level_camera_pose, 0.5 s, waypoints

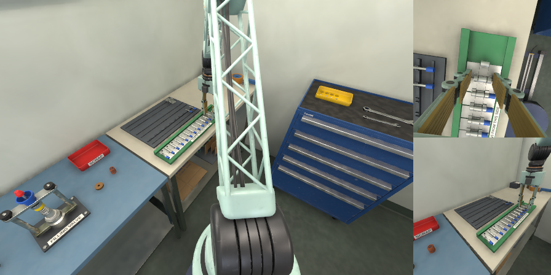R 19 681 937, 0 100 0, 83 0 -56, 51. Camera 726, 0 70 72, 100 0 0
R505670484500600500583500444051

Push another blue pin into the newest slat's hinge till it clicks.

hold
